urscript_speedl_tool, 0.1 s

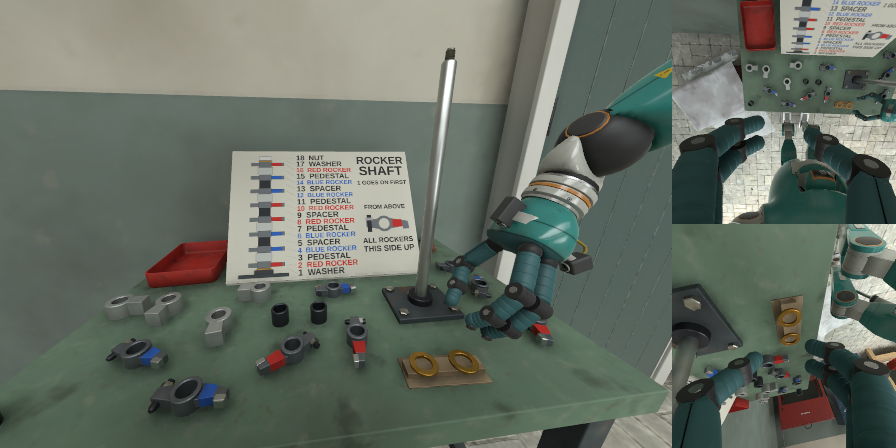R 162 176 234, -57 81 -14, 4 -14 -99, 43, tips 0 -31 146, 12 29 147, -12 29 147. L -185 -252 267, -1 100 0, 99 1 10, 40, tips 0 29 145, 12 -28 146, -12 -28 146. Base. Head -6 17. Camera 253, 0 29 96, 100 0 0

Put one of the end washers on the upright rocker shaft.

speedl(in_tool([0.008, -0.002, 0.009, 0.00, 0.00, 0.00]), a=5) # right
rq_move(169) # right
set_thumb([0.000, 0.000, 0.000]) # right
set_index([0.000, 0.000, 0.000]) # right
set_middle([0.000, 0.000, 0.000]) # right
speedl(in_tool([0.000, 0.000, 0.000, 0.00, 0.00, 0.00]), a=5) # left
rq_move(174) # left
set_thumb([0.000, 0.000, 0.000]) # left
set_index([0.000, 0.000, 0.000]) # left
set_middle([0.000, 0.000, 0.000]) # left
set_base([0.000, 0.000, 0.00])
set_head([0.00, 0.00])
